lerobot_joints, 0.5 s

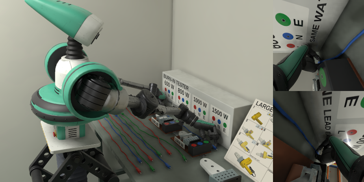R joints 64 -19 -67 11 -11 -73 50, 624 -113 812, -6 -72 -70, 98 -16 8, 0, tips 13 37 124, 16 58 126, 6 44 69, -10 40 61, -21 40 55. L joints 57 42 -69 59 10 -59 41, 619 470 814, -7 63 -77, -98 -19 -7, 0, tips 9 -37 124, 17 -57 127, 6 -44 68, -10 -40 60, -21 -39 54. Torso joints 292. Base. Camera -220 -1143 1559, 38 86 -34, 91 -41 -2
{"right_j1.pos": 63.9, "right_j2.pos": -18.6, "right_j3.pos": -66.7, "right_j4.pos": 11.4, "right_j5.pos": -11.5, "right_j6.pos": -73.0, "right_j7.pos": 49.7, "right_grip.pos": 0, "right_thumb_x.pos": 13.0, "right_thumb_y.pos": 36.6, "right_thumb_z.pos": 123.6, "right_index_x.pos": 15.7, "right_index_y.pos": 58.2, "right_index_z.pos": 125.8, "right_middle_x.pos": 6.4, "right_middle_y.pos": 43.9, "right_middle_z.pos": 69.0, "right_ring_x.pos": -9.6, "right_ring_y.pos": 40.2, "right_ring_z.pos": 61.1, "right_little_x.pos": -20.9, "right_little_y.pos": 40.1, "right_little_z.pos": 55.2, "left_j1.pos": 57.2, "left_j2.pos": 41.7, "left_j3.pos": -69.4, "left_j4.pos": 58.8, "left_j5.pos": 9.8, "left_j6.pos": -59.1, "left_j7.pos": 40.8, "left_grip.pos": 0, "left_thumb_x.pos": 9.3, "left_thumb_y.pos": -36.6, "left_thumb_z.pos": 124.1, "left_index_x.pos": 17.1, "left_index_y.pos": -56.5, "left_index_z.pos": 126.7, "left_middle_x.pos": 6.2, "left_middle_y.pos": -43.6, "left_middle_z.pos": 68.3, "left_ring_x.pos": -9.5, "left_ring_y.pos": -39.9, "left_ring_z.pos": 60.3, "left_little_x.pos": -20.7, "left_little_y.pos": -39.2, "left_little_z.pos": 54.2, "t1.pos": 292.4, "forward.pos": 0.0, "left.pos": 0.0, "turn_left.pos": 0.0}

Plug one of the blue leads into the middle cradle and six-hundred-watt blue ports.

{"right_j1.pos": 62.7, "right_j2.pos": -11.4, "right_j3.pos": -70.2, "right_j4.pos": 25.4, "right_j5.pos": -5.9, "right_j6.pos": -80.0, "right_j7.pos": 47.5, "right_grip.pos": 0, "right_thumb_x.pos": 16.0, "right_thumb_y.pos": 48.1, "right_thumb_z.pos": 120.1, "right_index_x.pos": 17.7, "right_index_y.pos": 43.3, "right_index_z.pos": 120.4, "right_middle_x.pos": 6.5, "right_middle_y.pos": 44.1, "right_middle_z.pos": 63.8, "right_ring_x.pos": -9.6, "right_ring_y.pos": 41.1, "right_ring_z.pos": 57.4, "right_little_x.pos": -21.3, "right_little_y.pos": 41.3, "right_little_z.pos": 51.3, "left_j1.pos": 58.0, "left_j2.pos": 43.2, "left_j3.pos": -68.9, "left_j4.pos": 61.4, "left_j5.pos": 11.6, "left_j6.pos": -61.1, "left_j7.pos": 38.9, "left_grip.pos": 0, "left_thumb_x.pos": 15.0, "left_thumb_y.pos": -50.9, "left_thumb_z.pos": 119.6, "left_index_x.pos": 18.7, "left_index_y.pos": -39.5, "left_index_z.pos": 120.4, "left_middle_x.pos": 6.2, "left_middle_y.pos": -43.7, "left_middle_z.pos": 64.0, "left_ring_x.pos": -10.0, "left_ring_y.pos": -40.9, "left_ring_z.pos": 56.8, "left_little_x.pos": -20.9, "left_little_y.pos": -40.3, "left_little_z.pos": 51.6, "t1.pos": 291.1, "forward.pos": 0.1, "left.pos": 0.2, "turn_left.pos": 0.0}
